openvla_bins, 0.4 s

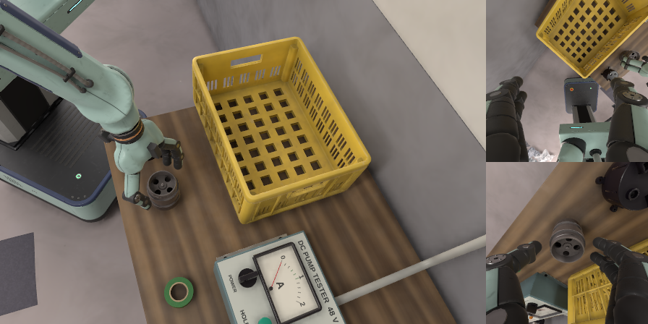R -191 43 821, 12 55 82, 41 -78 47, 92, tips 0 -58 176, 15 56 178, -15 56 178. L 9 -407 699, -10 47 88, -41 79 -46, 152, tips 0 92 177, 15 -91 178, -15 -91 178. Camera 847, 10 -47 -88

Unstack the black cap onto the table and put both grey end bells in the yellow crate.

130 137 141 128 128 128 155 128 128 128 128 128 128 128 128 128 128 128 128 128 128 128 255 128 128 128 128 128 128 128 128 128
